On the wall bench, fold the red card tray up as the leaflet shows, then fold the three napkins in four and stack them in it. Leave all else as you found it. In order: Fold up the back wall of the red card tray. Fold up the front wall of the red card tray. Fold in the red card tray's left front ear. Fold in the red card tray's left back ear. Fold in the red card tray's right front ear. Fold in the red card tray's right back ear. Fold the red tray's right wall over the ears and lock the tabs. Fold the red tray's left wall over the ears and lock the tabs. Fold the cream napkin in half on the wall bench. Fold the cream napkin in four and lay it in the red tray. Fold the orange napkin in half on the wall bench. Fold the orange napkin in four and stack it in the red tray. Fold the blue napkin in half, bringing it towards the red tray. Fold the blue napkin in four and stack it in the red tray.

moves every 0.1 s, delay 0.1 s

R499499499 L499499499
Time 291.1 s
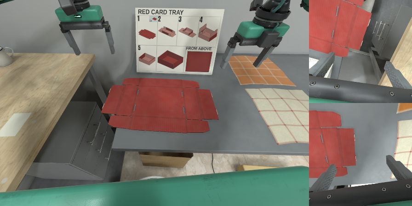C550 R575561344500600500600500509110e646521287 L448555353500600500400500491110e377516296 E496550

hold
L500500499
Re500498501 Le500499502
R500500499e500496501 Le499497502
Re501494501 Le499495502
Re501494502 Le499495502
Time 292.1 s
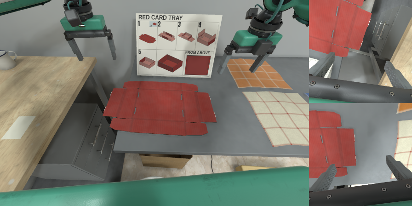C550 R575569344500600500600500509110e647524287 L448562353500600500400500491110e375518297 E496550

Re501488502 L499500498e498491502
Re501488502 Le498491503
R499500498e501487502 Le498490503
Re501487502 Le498489503
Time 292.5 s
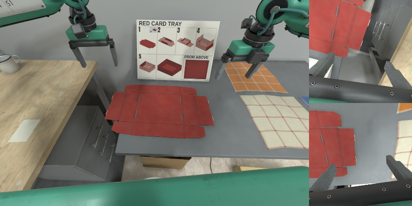C550 R575575344500600500600500509110e648526287 L448569353500600500400500491110e374521297 E496550

Re501487503 Le499489503
R500499499e501486503 Le499489503
Re501486503 Le499490504
Re500485503 Le499489504
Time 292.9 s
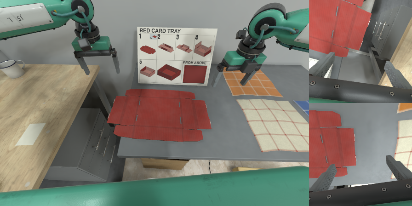C550 R575584344500600500600500509110e649529288 L448578353500600500400500491110e373525298 E496550

Re500485503 Le499489503
Re500486504 Le500489503
Re500486504 Le500489504
Re500484504 Le500488504
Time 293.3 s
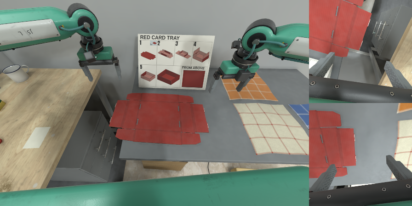C550 R575593344500600500600500509110e649531289 L448587353500600500400499491110e373528299 E496550

R500499498e499484504 Le500488504
Re499484504 L500499498e500489504
Re499484505 Le500488504
Re498484506 Le500488504
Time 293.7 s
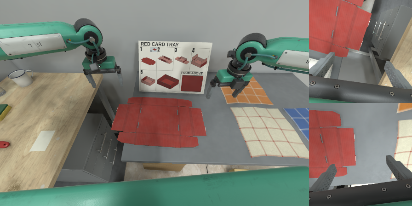C550 R575601344500600500600500509110e649534289 L448595353499600500400499491110e372532300 E496550

Re498483506 Le501487504
Re498483506 Le501488504
Re498484506 Le501489504
Re498486506 Le501490503
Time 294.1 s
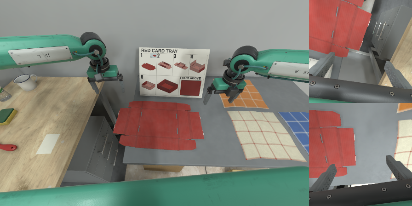C550 R575611344500600500600500509110e649537291 L448605353499600500400499491110e372537301 E496550

Re498488505 Le501492503
R499498499e498490504 Le501493502
Re498491504 Le501494502
Re498493504 Le501496502
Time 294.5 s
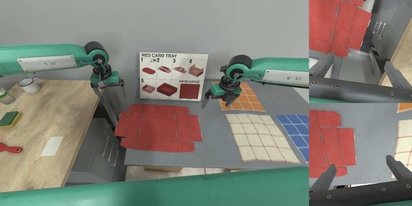C550 R575618344500600500600500509110e648538293 L448612353499600500400499491110e373539302 E496550

Re498494504 Le501496502
L499498499
Re499497503 Le501498501
hold
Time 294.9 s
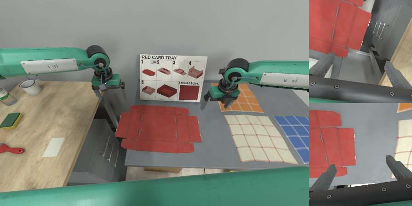C550 R575621344500600500600500509110e648540293 L448615353500600500400499491110e373541303 E496550

hold
hold
hold
R484506497500501500495
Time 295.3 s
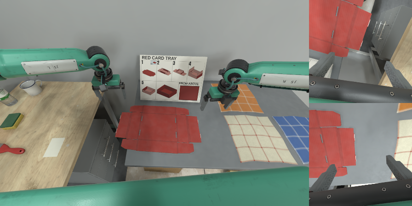C550 R575622344500600500600500509110e648540293 L448615353500600500400500491110e373541303 E496550

R468514496500502500490
R459518497500503500500
R460518497500503500495e470499537 L499500499
R461518496500503500500e470500535
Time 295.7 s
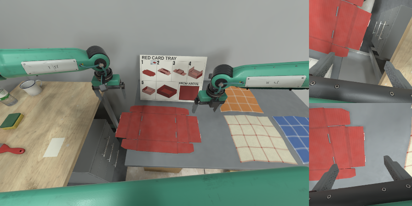C550 R560629342500600499600500505095e638540306 L448615353500600500400499491110e373541303 E496550

R462518496501503500495e468503534
R461518496501503501500e467507532
R461518496500503501495e465508531
R461518497500503501500
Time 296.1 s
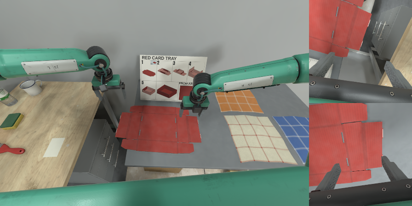C550 R544637341500600500600500501085e624541320 L448615353499600500400499491110e373541303 E496550

R462518497500503500495
R461518496501503500500
R463519496501503501500
R470522498500502501500
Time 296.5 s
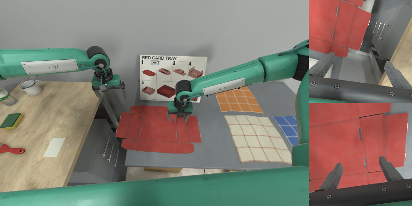C550 R528645340500600500600500496080e609547330 L449615353500600500400500491110e373541302 E496550

R479526499e473516514
R482528500e475517512
R484527500
R490522499
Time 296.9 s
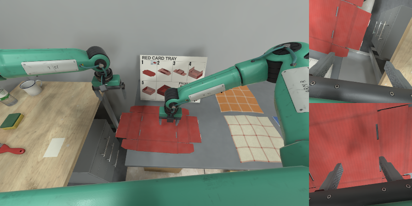C550 R520657340500600500600500495080e599554335 L449615353500600500400500491110e373541302 E496550

R497516499
R501512499
R501511498
R500506499
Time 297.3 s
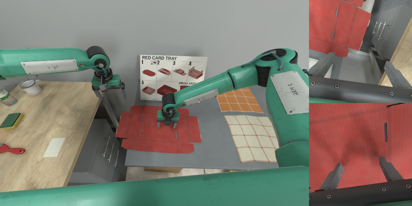C550 R519663340500600500600500495080e597559336 L449615353500600500400500491110e373541302 E496550

R500502499
hold
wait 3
R501498499
hold
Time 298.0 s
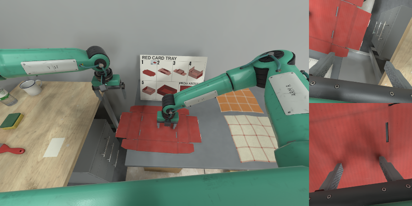C550 R519664340500600500600500495080e597559336 L449615353500600500400500491110e373541302 E496550

hold
hold
R500501499
R500502499
R501503499
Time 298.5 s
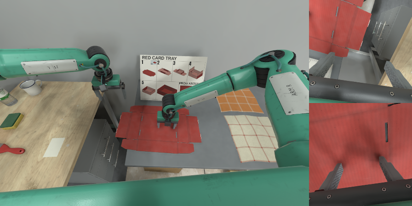C550 R519664340500600500600500495080e597559336 L449615353500600500400500491110e373541302 E496550

R501502499
hold
R500500499
hold
hold
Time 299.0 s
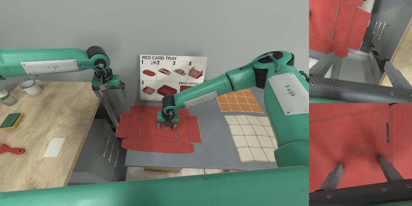C550 R519665340500600500600500495080e597560336 L449615353500600500400500491110e373541302 E496550

R500501499
R500502499
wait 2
R495502496 L502507504498501499489
R490502493 L504514508495501499478
R486502492 L505518509493501499500
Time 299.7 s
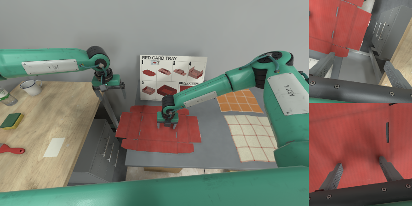C550 R518665340500600500600500495081e596560336 L449616354500600499400500491099e373542303 E496550

R485502492500499500500 L505518509493501499489
R485502492 L505518508494501498500
R486503491500499501500 L505518508494501498489
R487502491 L505518509494501499500
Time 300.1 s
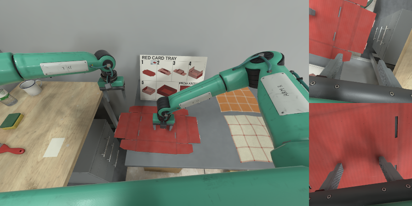C550 R512665337500600501600500496080e590562338 L451625358503599488400502493068e379549309 E496550

R486502492 L505517510494501499489
R486502493 L505517509494501499500
R486502492 L505517508494501498489
R486502492500499501500 L504517509495501498500
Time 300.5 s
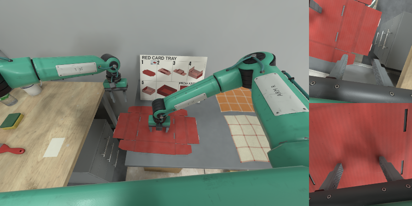C550 R507665335500600500600500497080e586562339 L453632362504598479400503494055e384553313 E496550

R486502492 L505518509494501499489
R487502493 L504517509494501499500
R486502493e486504502 L505517509494502499489
R486502493e485503502 L505517509494502499500
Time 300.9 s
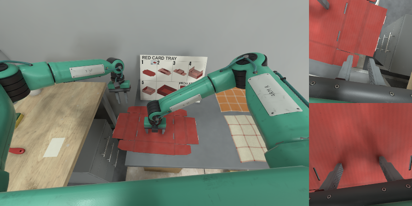C550 R501665331500600500600500498080e580564340 L455640367506595469400505495024e393561318 E496550

R486502492500499501500 L505517508494501499489
R487502492 L505518508494501499500
R487502493 L504517509495501499489
R491502495 L505517509494501498500
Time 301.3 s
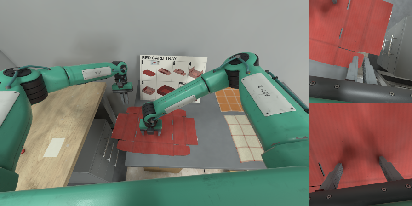C550 R496665329501600500600499499080e575564340 L457647370507592462400506497011e399567321 E496550

L504516508494501499500
L503510505
hold
L500499499
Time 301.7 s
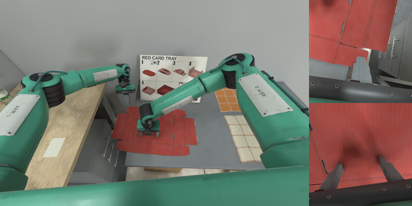C550 R494665328500600500600500499080e573565340 L458653374508589454400508498000e409573323 E496550

hold
hold
hold
L500498499
L500498498
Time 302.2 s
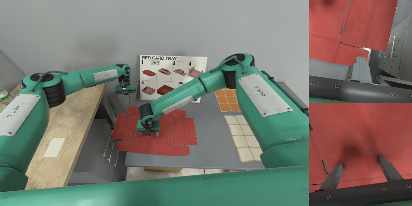C550 R494665328500600501600500499080e573565340 L458653374508589455400507498000e409573323 E496550

hold
hold
hold
R505493501
R512484503
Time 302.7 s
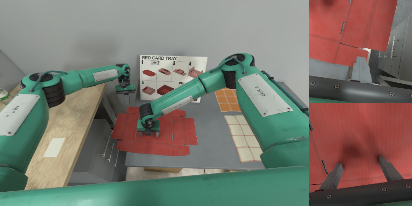C550 R495664328500600500600500499080e574564340 L458653374508589455400507498000e408573323 E496550

R528484506
R542491506500501502500
R550496506500502503500
R551497506
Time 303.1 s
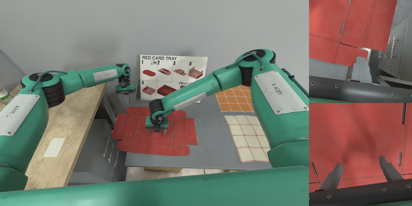C550 R507660330498600500600502498080e585560339 L458653374508589455400508498000e408573323 E496550

R550497506500501502500e548490483
R550497506500501502500 L500499499500500499500e505500502
R549497506500502502500
R549497505500502502500e551501471
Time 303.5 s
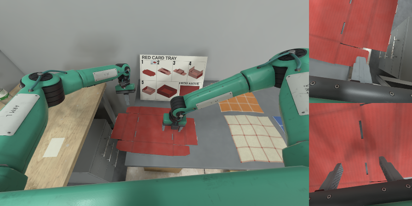C550 R530659334494600500600506496080e612555329 L458653374508589455400508498000e408572323 E496550

R550497505500501502500e552507465
R549498505500501502500e546505465
R537501502
R525504499
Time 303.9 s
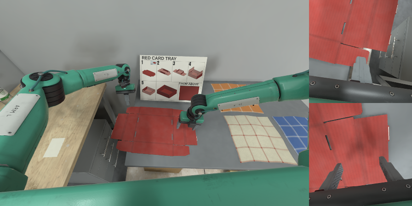C550 R548659336491600500599509494080e628557318 L458653374508589455400508498000e408572323 E496550

R518505498e514508486
R516505498e514514485
R511505499
R504505499
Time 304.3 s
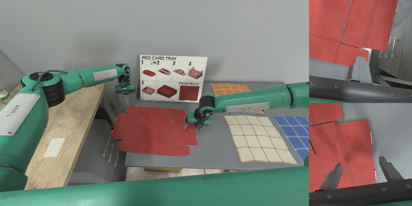C550 R556661336491600500599509494080e637560309 L458653374508589455400508498000e408572323 E496550

R499504500
R498504499
R499502498
hold
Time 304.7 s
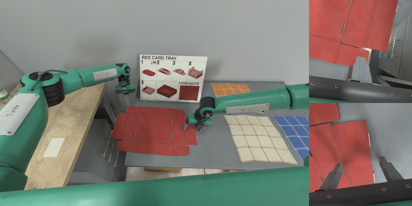C550 R556662336491600500599509494080e637561310 L458653374508589455400508498000e408572323 E496550

hold
R499499499
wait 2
R498499499
hold
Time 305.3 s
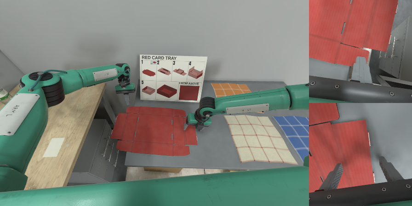C550 R556663336491600500599509494080e636561310 L458653374508589455400508498000e408572323 E496550

hold
R499499499
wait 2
R499501499
R498503499
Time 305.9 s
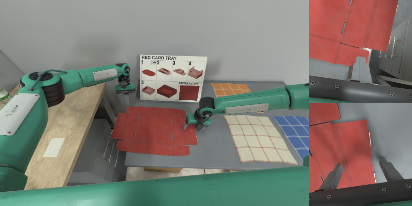C550 R556663336491600500599509494080e636561310 L458653374508589455400508498000e408572323 E496550

R498504499
R498503499
hold
hold
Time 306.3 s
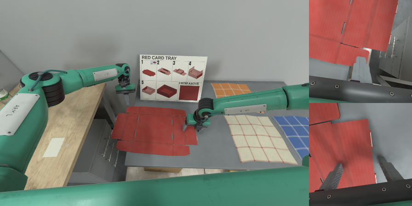C550 R555664336492600500599508494080e635562311 L458653374508589455400508498000e408572323 E496550

R499501499
R498501499
hold
R498501499
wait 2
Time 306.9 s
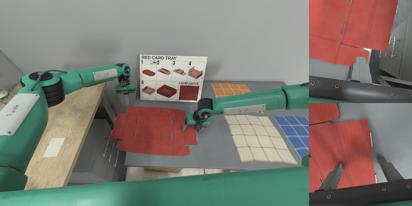C550 R555664336492600500600508494080e635562312 L458653374508589455400508498000e408572323 E496550

R492501500
R487501500
R483501500
R483501500
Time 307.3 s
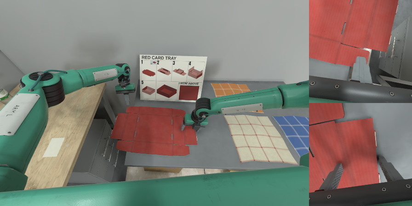C550 R552664336493600500600507494082e633562313 L458653374508589455400508498000e408572324 E496550

R483501500
R483501500
R484501500
R483501500
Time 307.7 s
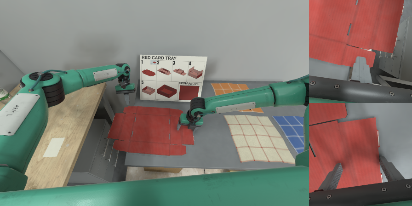C550 R546664337493600500600507494080e629564317 L458653374508589455400508498000e408572324 E496550

R483501500
R483501500
R484501500
R484501500
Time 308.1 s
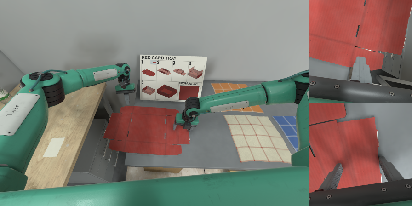C550 R540664337493600500600507494082e623565321 L458653374508589455400508498000e408572323 E496550

R483501500e489502508
R482500500e489501508
R483501500
R485501500
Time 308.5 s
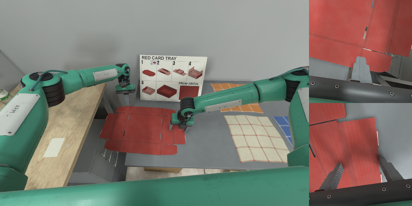C550 R535665337493600500600507494081e619565324 L458653374508589455400508498000e408572323 E496550

R489501500
hold
hold
hold
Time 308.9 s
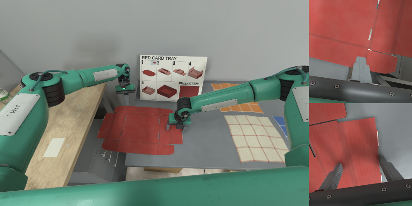C550 R532665337493600500600507494081e616566326 L458653374508589455400508498000e408572323 E496550

R501501499
R503499499
R503492499
R499485500
R485487500500500500500
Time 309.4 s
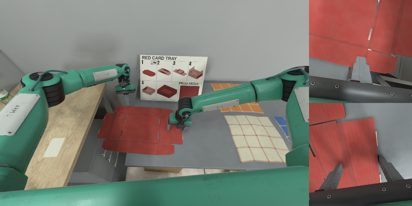C550 R533664337492600500599508494080e618566325 L458653374508589455400508498000e408572323 E496550

R472494500500500498500 L499499498
R464499500
R463500501500500498500e462504519
R465500501500500497500e461502518
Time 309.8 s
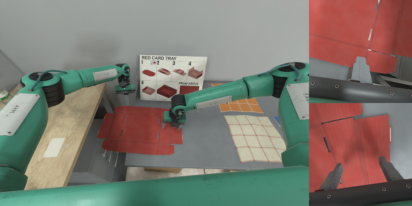C550 R522661338494600500600506494080e606566331 L458653374508589455400508498000e408572323 E496550

R465499501
R464499500500500498500
R465499500500500498500
R465499500500500498500
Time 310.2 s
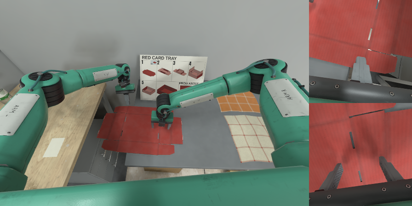C550 R509661338497600500600503494080e594567336 L458653374508589455400508498000e408572323 E496550

R467500501500500498500
R477502500
R489505500
R495506500501500500500
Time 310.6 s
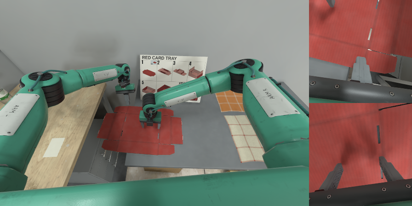C550 R496661339500600500600500494080e580569339 L458653374509589455400508498000e408572323 E496550

R496507499
R497506499
R499505499
R500504499
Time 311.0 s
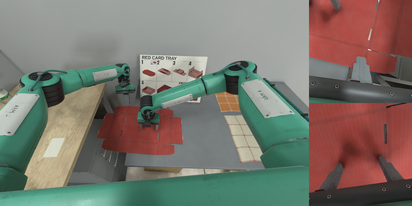C550 R494664339500600500600500494080e577571339 L458653374508589455400508498000e408572323 E496550

R500503499
hold
R500503499
hold
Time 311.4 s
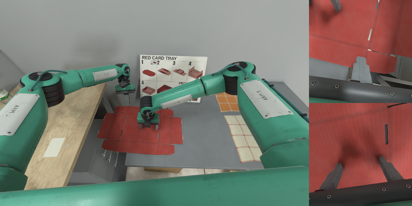C550 R493665339500600501600500494080e577571339 L458653374508589455400508498000e408572323 E496550

hold
L501505506501498495500
L501510513501497490500
L501513517501496488500
L502513517502496488500
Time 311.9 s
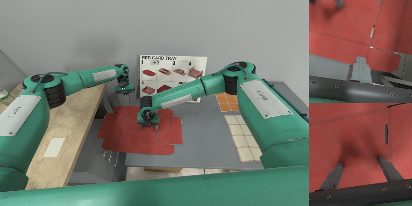C550 R493665339500600501600500494080e577571339 L458655377516588456401515496000e409575323 E496550

L502513516502496488500
L502512515502497489500
L502511508502498493500
L501511500
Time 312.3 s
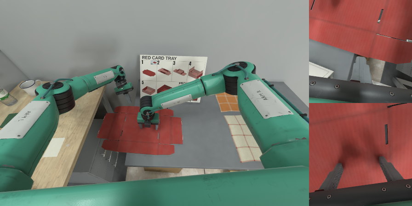C550 R493665339500600500600500494080e577571339 L459661385534585459406533491000e415584323 E496550

L501510496
L501510496500500500500
L501510496
L501510495
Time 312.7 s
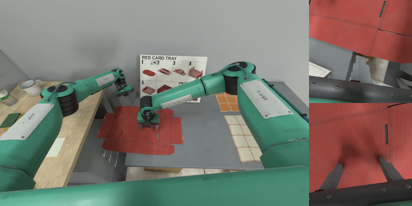C550 R493665339500600500600500494080e577571339 L460666384535585460407534491000e416587322 E496550

L501510490
L501509486
L500501489
L501491495
